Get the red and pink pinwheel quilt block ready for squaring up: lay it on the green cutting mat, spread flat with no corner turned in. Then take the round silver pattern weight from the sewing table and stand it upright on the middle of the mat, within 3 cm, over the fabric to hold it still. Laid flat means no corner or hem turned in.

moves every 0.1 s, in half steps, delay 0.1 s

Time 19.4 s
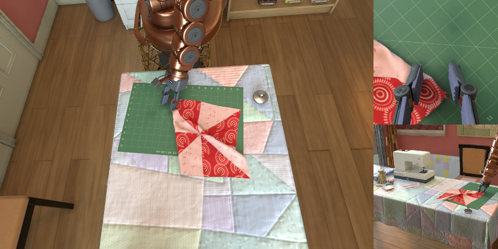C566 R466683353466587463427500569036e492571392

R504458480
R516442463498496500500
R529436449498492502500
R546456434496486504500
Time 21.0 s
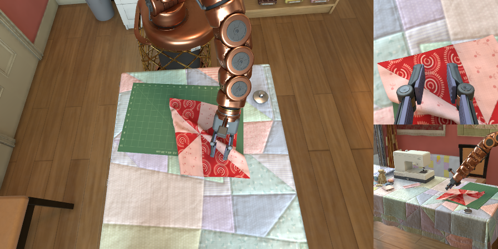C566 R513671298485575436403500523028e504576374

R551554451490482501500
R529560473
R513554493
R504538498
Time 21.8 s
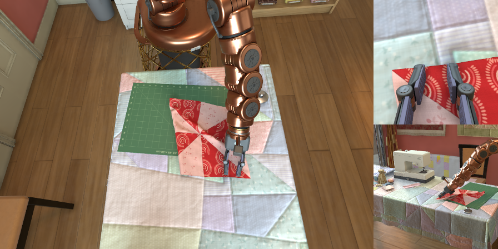C566 R523685289491571430401500513028e515592367

R567508496
R573508497502498498497
R574508499500498498496
R575508497500498498509
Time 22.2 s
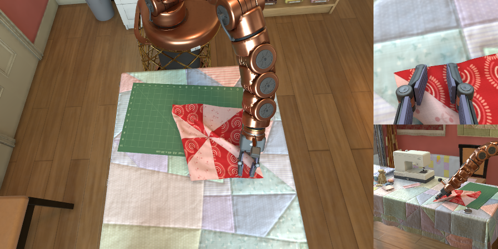C566 R535685289491572431401500513025e521594367

R571508497
R553508497
R538508498
R520508500
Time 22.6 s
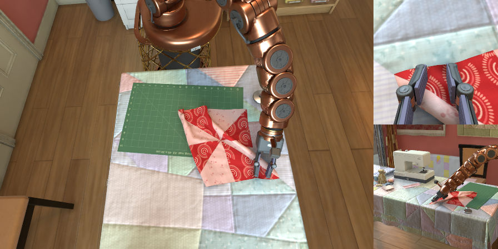C566 R547685288491571431401500513027e529598368

R510508501
hold
hold
hold
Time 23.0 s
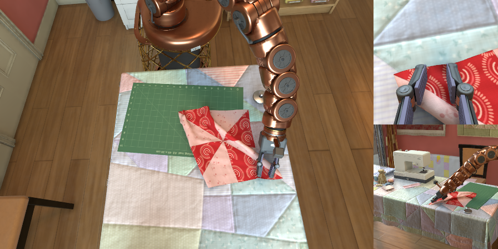C566 R548685288491571430401500513027e531599368

R500486500
R492464499
R462450498496496500500
R428458497492492499500
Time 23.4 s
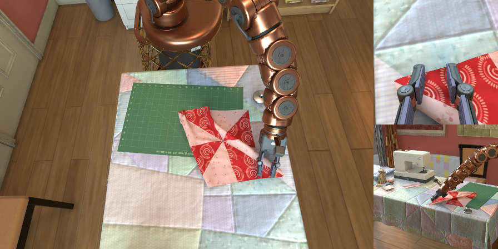C566 R547680288492571430401500512027e529596369

R406474495492492499500
R400488495492492501500
R412508496494492501500
R424522497496492502500e462510496
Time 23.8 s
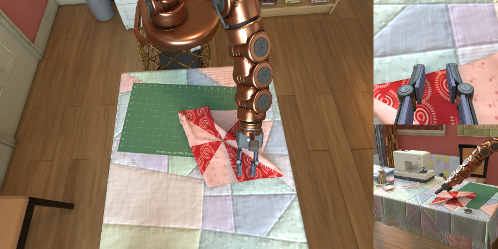C566 R529675287496565424400500506027e518588370

R450532499
R476536500
R494524501500500500500
R500510502
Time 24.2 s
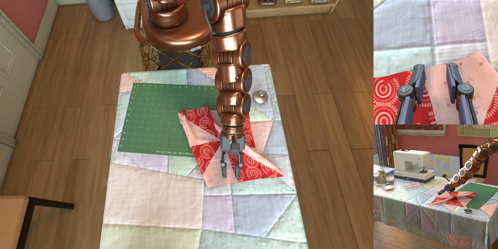C566 R520682286498564423400500503027e512591368

hold
R500500500
hold
R500504500
R500506500
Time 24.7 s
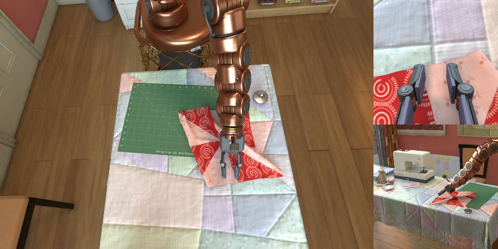C566 R520682287498564423400500502027e512592368

R500508500
R500508500
R500510500
R498510500
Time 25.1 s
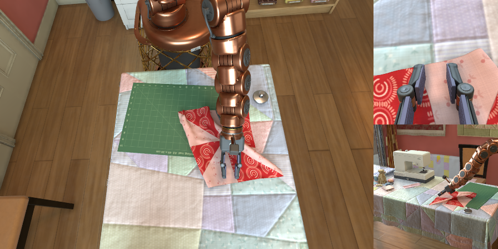C566 R520684286498564423400500502027e512593367

R498512500
R500512500
R500500500
hold
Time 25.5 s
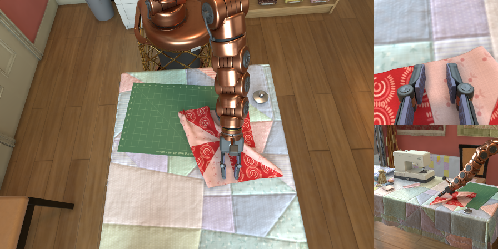C566 R520685286498564423400500502028e512595367

hold
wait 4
R500504500
R500508500500500500490
R500508500500500500490
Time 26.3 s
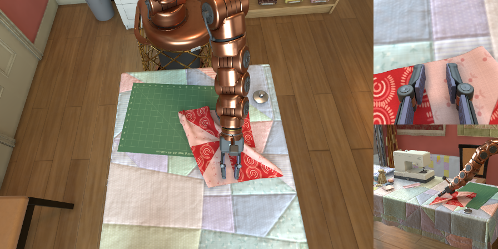C566 R520685286498564423400500502027e512594367

R502508500500500500490
R504508500502500500490
R504508500502500498491
R504508500502500498492
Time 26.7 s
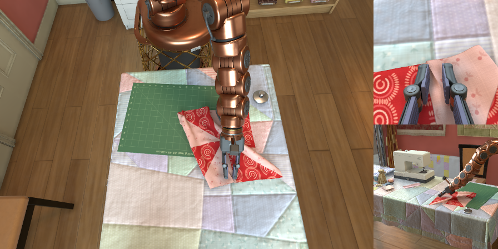C566 R520685286498564423400500503015e513595367

R504508502502500500494
hold
R504504500500500498495
R506490501
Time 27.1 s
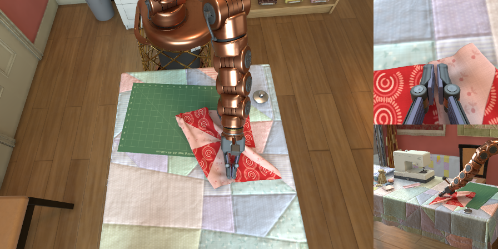C566 R521685287498564423400500503003e513595367

R508470503
R512446503
R514434501
R514436501
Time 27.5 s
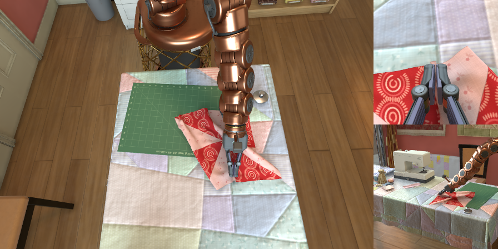C566 R522679287498564423400501503001e513590369

R512448503
R506472501
R502490500
hold
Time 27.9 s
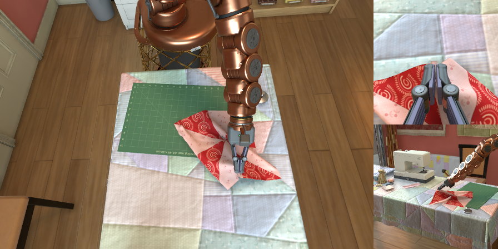C566 R525669288498564423400501503001e512582373

R500498500
hold
R502494500
R508484503
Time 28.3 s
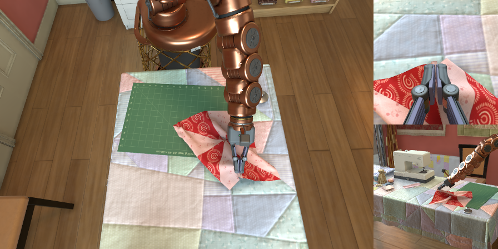C566 R525668288498564423400501503001e512582373

R511476507
R515470509
R513470507
R512478505
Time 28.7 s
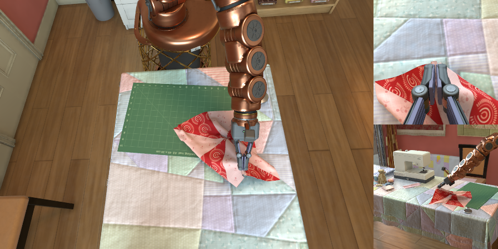C566 R527663289499564423400501503001e512579375

R506488503
R504496502
hold
hold
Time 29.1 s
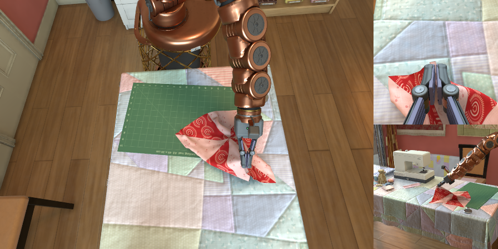C566 R529661290498564423400501503001e512577376

hold
R501486506
R507474513
R512474523
R515484530
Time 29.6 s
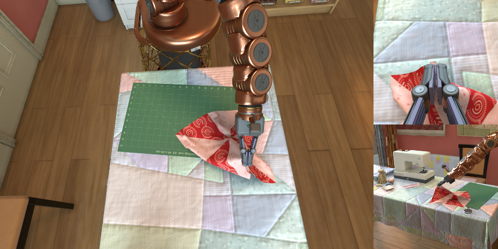C566 R529658291499564423400501502001e512575377

R519492536
R519500536
R517504530
R512504521
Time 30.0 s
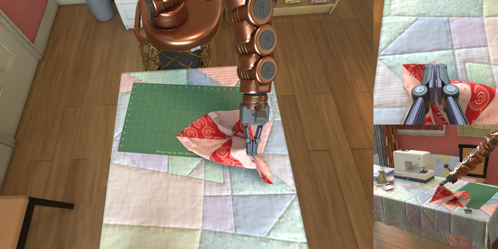C566 R533656298499564423400501503001e515572383

R507504513
hold
hold
hold
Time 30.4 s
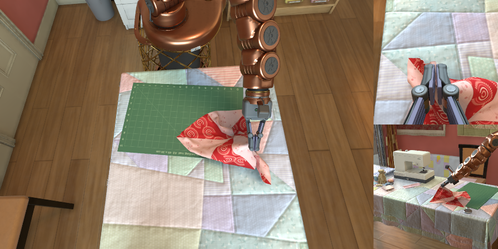C566 R535657301498564423400501503001e516572385

hold
hold
R504512504e516508505
R509524511e525516508
R511532515e527522509
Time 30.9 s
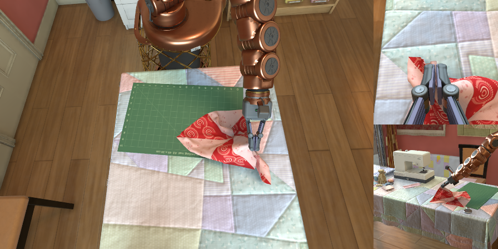C566 R536658302498564423400501503001e517572385

R509532515e523522508
R509528511e522520506
R507518509e516514505
R504508504e508506503
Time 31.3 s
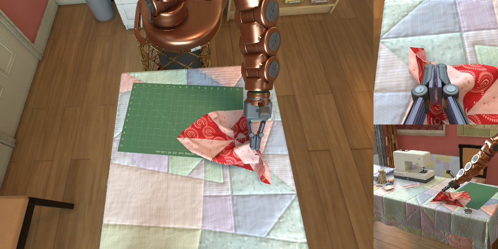C566 R538665305498564423400501503001e523577387

Re502502500
hold
hold
R503512508
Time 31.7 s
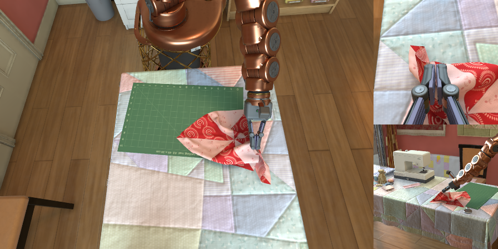C566 R538665305498564423400501503001e524578388

R508526517
R514534523
R513536527
R513538527502500502500
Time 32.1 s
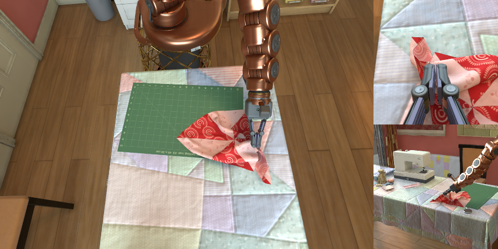C566 R540671309499564423400501503001e528581390

R511538527
R510532523e526524519
R506522517500500500530
R505510511
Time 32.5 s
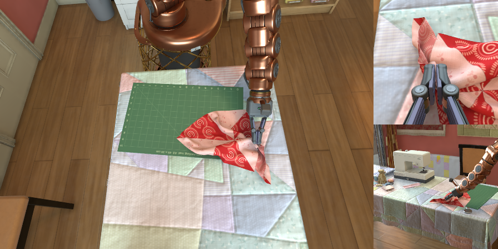C566 R543678314498564423400500503002e533587393

R503500506
R502496504
R500498504
R502498504
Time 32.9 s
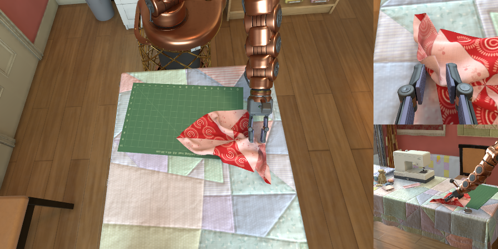C566 R543678315498564423400500503030e535588395

R501494506
R499478508
R493458509
R475440510502502500500
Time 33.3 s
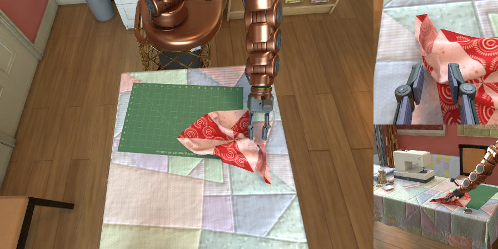C566 R543675317498564423400500502031e534586396

R453436510504506498497
R427456507504510498500
R405486505506514501496
R395502502508514501500e447482487
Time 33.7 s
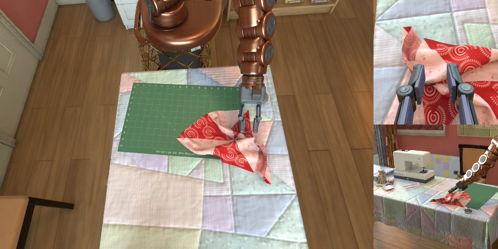C566 R532665319495566425400501507027e525574399

R394504500510514499500e447484485
R394506500510516501500
R391506502508516501496
R391506504508514501500
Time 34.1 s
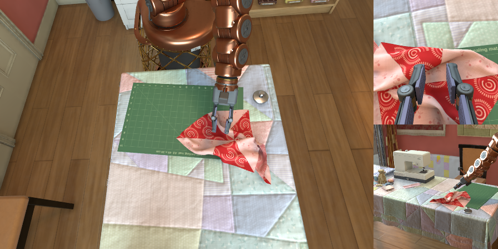C566 R510665319488570430402501517026e514570396

R395508502508514499500e436490478
R409516501508514499500
R424528501506510501500
R444542501
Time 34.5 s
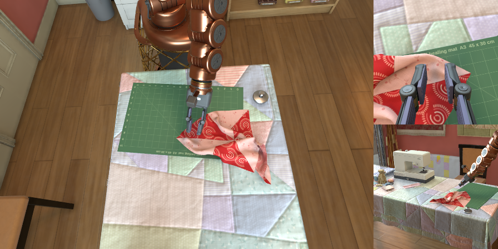C566 R489667319483574435403500526023e500568391

R462550500
R478546500e451532461
R486534501500502500500e457528470
R492518501e469518483
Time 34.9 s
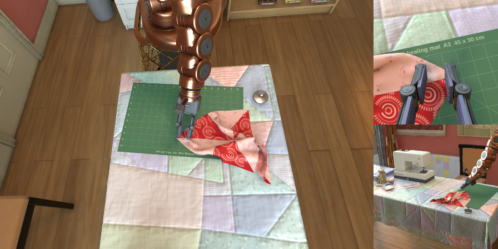C566 R482677319482574436404500527023e487573382

R498508502e489508493
Re500502498
hold
R500502500
R502516498
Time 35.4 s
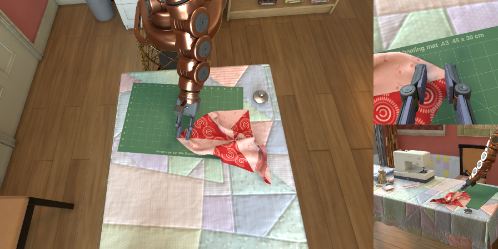C566 R481679319481574436404500528023e483576379

R502530498e484528480
R502530498e474530479
R500522502e473524485
R489510507502504500500e478508494
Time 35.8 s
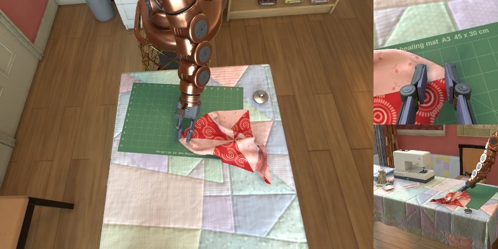C566 R482683319481575436404500528023e480580376

R474504516506508499505e482494502
R460504524510512497500
R449504533515516495500
R444504539515520495500
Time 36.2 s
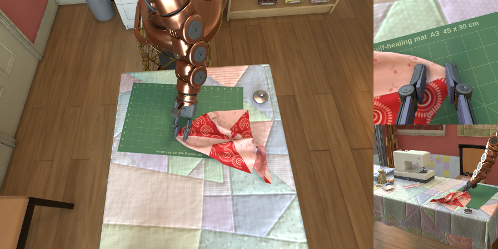C566 R477684322479577439405500532028e475580376

R444504543515520495500e477480512
R447504547517520494500e479480512
R449504549517520494500e477480514
R451504552515520493500e474484516
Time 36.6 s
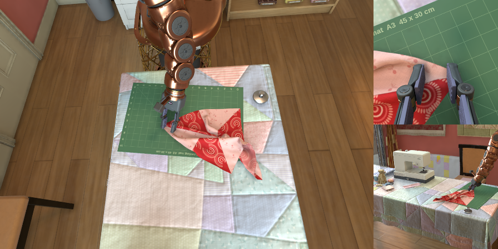C566 R466684331475583451411500545028e469576379

R453504554515520493500e470484515
R456506556515518491500e468486517
R458506556515518491500
R460506559515520491500
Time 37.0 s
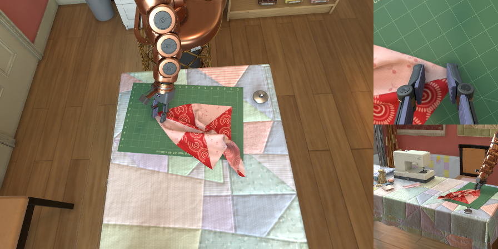C566 R456684342474589462418501557028e462572383

R462506559513518491500
R464504559513518493500
R468506557511516493500
R478506546509514493500
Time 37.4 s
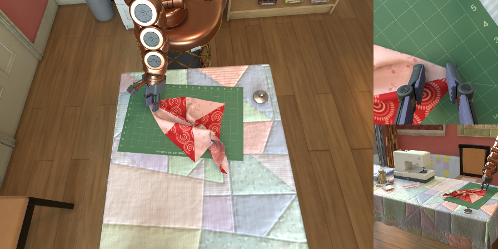C566 R449685354476593473426501567028e452570389

R485504533508510497500e477498510
R492504517506504499500
hold
hold
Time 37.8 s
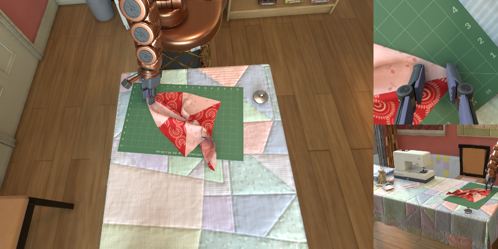C566 R446685360478595478430500572028e446569392

hold
R501480494
R504456484500500502497
R519440466496492502500
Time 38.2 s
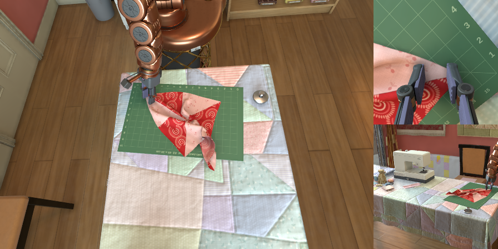C566 R445683360478595479430500572028e445568393

R535442445491482505500
R547462428485474509500
R554484423481470510500
R558494421479466510500e595492469
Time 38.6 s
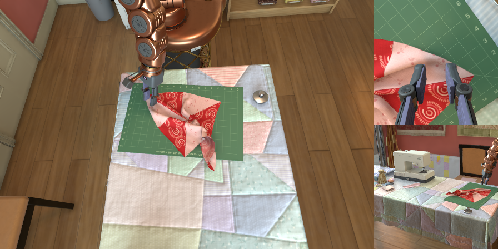C566 R452672350478593471423501564025e445564395

R558496421479464508500e599498471
R558496423479464508500
R560494423479466508497
R562494421479464508500
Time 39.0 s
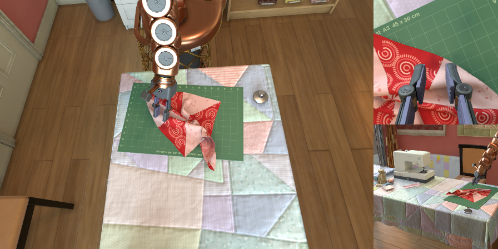C566 R463672333480586453410502543025e465564388

R558496421479464508500
R555512425481466508500
R550532434481470506500
R532552461488480503500
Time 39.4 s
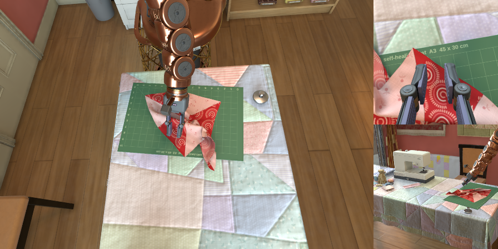C566 R476672317488578439402500519022e469570381

R511556485
R504550498e480552476
R500534500498500500500
R490514495498504500500
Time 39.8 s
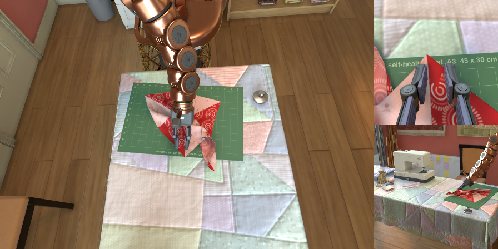C566 R480683311492575434401499511022e463583373

R475506486498510500500
R458506474498516502500
R445506467498522502500
R435508466498526502500e498510480
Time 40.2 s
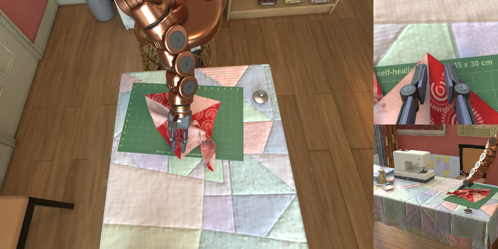C566 R475684309488573433402500517022e462586371

R431510467498528502500
R428510473498528504500
R426510477498528504500
R425506483496528502500
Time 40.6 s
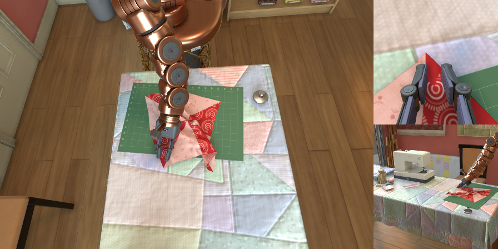C566 R462685302475572435406499535022e460588367

R425506485496528502497e485514485
R424506493498528504496
R424506497498528504510
R426506501498528504500
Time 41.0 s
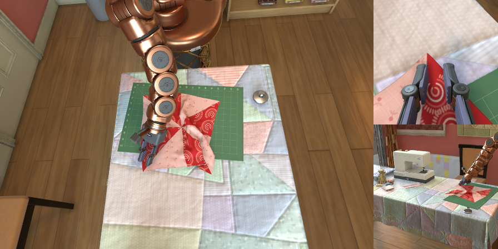C566 R446685299462570439415500553019e456590365

R431506504498526504500
R447506503500518502497
R466506503500512502500
R482506502500508502490
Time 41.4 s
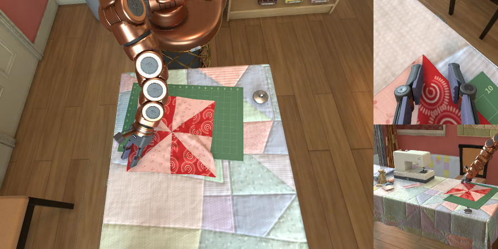C566 R433685299452568445425500566032e450592364

hold
hold
hold
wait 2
R498484502
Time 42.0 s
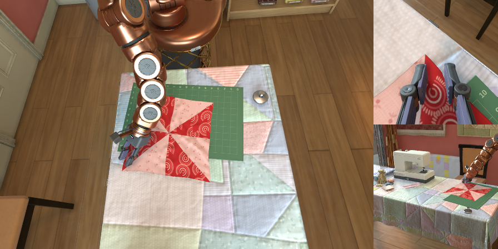C566 R431685299450568446427500568022e450593364

R502462504502500500500
R523446516502498500500e512452525
R547450533502496498500e523450530
R568466547502494498500
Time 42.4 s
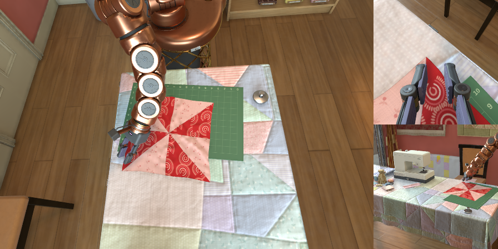C566 R433679301450568447427500568022e450587367

R579488554504492498500
R589498559504492498500
R587498558504492498500
R587500560504492498500e544490522
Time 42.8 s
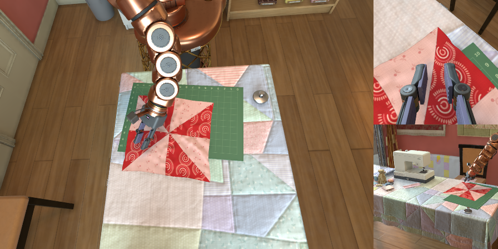C566 R449674312454569445423500564022e457581374

R589500561504494498500e548490523
R587498558504494498500e546492522
R587500558504492498500e546494522
R587502560504492498500e546498520
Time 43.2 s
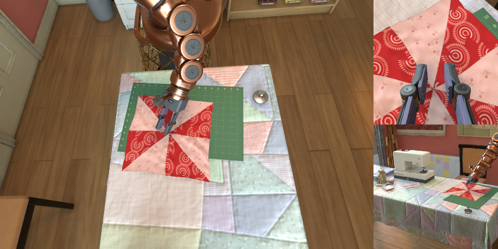C566 R467673325458571444419499559022e465579380

R587500558504492498500e546500520
R589500559504492496500e548502519
R587502560502494498500e550504519
R581512558502494498500e555514513
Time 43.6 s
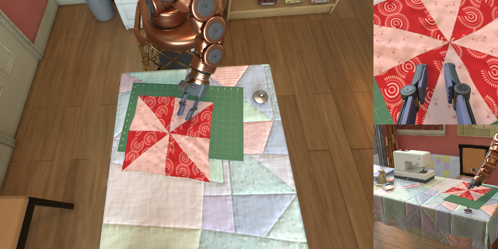C566 R485673338463573443416499554022e475579384

R573528551502494498500
R545544532502496498500
R517550512
R502542500
